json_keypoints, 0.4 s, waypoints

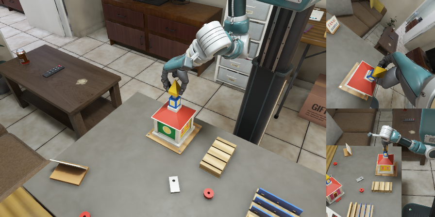R 355 -114 956, 0 1 -100, 24 -97 -1, 28, tips 15 24 124, 23 67 126, 6 67 125, -10 42 56, -22 42 51. Base. Camera 782 314 1425, -48 -55 -68, -75 67 -1
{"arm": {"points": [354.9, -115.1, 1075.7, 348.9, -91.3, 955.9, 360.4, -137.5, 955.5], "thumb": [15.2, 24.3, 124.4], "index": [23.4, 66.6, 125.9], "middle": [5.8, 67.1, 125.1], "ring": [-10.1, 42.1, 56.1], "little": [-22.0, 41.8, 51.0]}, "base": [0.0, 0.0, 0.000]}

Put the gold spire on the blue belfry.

{"arm": {"points": [354.9, -114.9, 1071.4, 352.1, -98.2, 951.5, 360.0, -129.8, 951.3], "thumb": [18.1, 50.3, 116.3], "index": [22.3, 51.6, 121.7], "middle": [5.5, 55.6, 120.9], "ring": [-10.6, 41.7, 56.7], "little": [-21.6, 41.8, 50.9]}}
